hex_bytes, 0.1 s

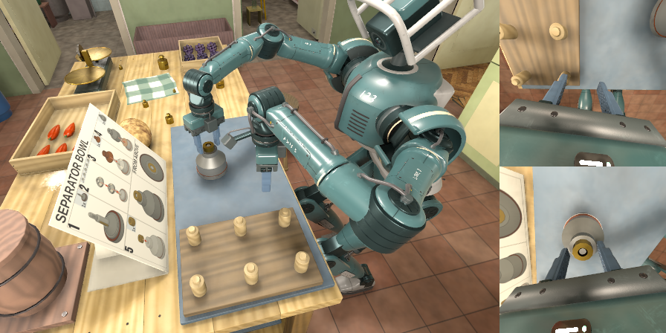R -144 557 680, 0 100 0, 77 0 64, 52. L 25 514 494, 0 100 -2, 0 2 100, 57. Base. Camera 676, -2 69 72, 100 3 0

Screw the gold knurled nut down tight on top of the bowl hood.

7FE8007CC80080080086D8008008008008008007BB800800800
